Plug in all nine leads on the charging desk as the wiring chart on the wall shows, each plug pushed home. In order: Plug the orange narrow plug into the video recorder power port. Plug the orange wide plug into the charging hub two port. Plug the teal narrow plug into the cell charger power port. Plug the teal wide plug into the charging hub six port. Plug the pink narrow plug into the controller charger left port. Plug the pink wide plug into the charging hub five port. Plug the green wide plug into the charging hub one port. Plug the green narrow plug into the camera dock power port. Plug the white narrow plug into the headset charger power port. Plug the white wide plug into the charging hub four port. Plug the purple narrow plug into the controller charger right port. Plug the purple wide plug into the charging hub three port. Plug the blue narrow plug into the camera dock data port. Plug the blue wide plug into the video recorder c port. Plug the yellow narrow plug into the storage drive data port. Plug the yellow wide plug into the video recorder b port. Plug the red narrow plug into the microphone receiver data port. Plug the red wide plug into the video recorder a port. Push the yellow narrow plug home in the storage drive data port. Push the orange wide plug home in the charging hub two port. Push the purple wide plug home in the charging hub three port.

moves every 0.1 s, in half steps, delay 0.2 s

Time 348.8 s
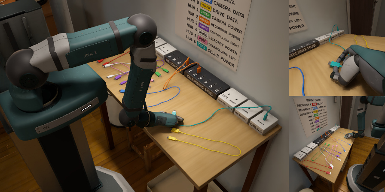C543 R520722456537562570589499454005t518533606i518561608m506544564e491606436

Rt500498500m500501507
hold
Rm501501507
Rt500501500m501502507
Rm500503506
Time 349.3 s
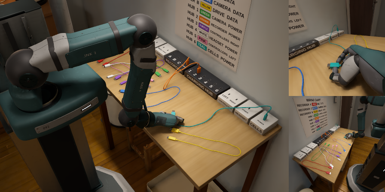C543 R520722455537562569589499454008t518530606i518564608m506541571e491606436

R499508506503500503500m500504506
Rt500504500m500504503
Rt500505500m500502500
Rt500500499
Rt500501499i500497499m500501499
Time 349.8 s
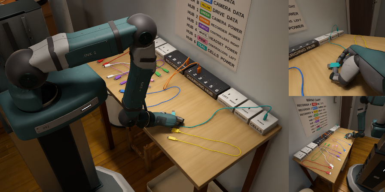C543 R520722455537562569589499454007t518532607i518564608m506543575e491605436

Rt500502498i500494498m500500497
Rt501505498i501494497m500500497
Ri501494498m500500497
Rm500500497
Rm501500497
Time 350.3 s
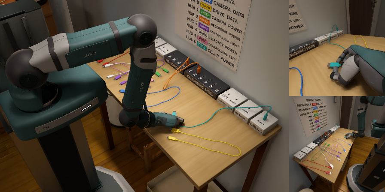C543 R520722455537562569588499453005t518533606i518562607m506543571e491606436

Rt500505498m501500497
Rm501500497
hold
hold
Ri501494498m500500497
